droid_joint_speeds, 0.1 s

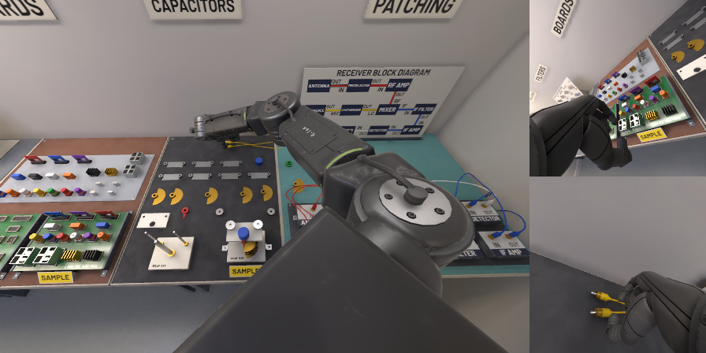R joints 78 27 -110 53 52 -75 113, 649 -340 879, 4 -10 -99, 34 -93 11, 12, tips 14 22 90, 14 57 91, 5 36 63, -8 34 55, -18 33 50. L joints 73 74 -73 123 57 -67 35, 497 290 1054, 5 16 -99, -97 26 -1, 12, tips 14 -22 90, 14 -57 92, 5 -36 62, -8 -34 55, -18 -33 49. Torso joints 781. Base. Head -42 53. Camera 109 -49 1443, 44 -40 -80, -67 -74 0

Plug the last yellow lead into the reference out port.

[-0.05, 0.11, -0.10, 0.20, -0.24, 0.31, -0.05, 0.85, 0.000, 0.000, 0.000, 0.000, 0.000, 0.000, 0.000, 0.000, 0.000, 0.000, 0.000, 0.000, 0.000, 0.000, 0.000, 0.00, 0.00, 0.00, 0.00, 0.00, 0.00, 0.00, 0.84, 0.000, 0.000, 0.000, 0.000, 0.000, 0.000, 0.000, 0.000, 0.000, 0.000, 0.000, 0.000, 0.000, 0.000, 0.000, 0.000, 0.000, 0.000, 0.00, 0.00, 0.00]
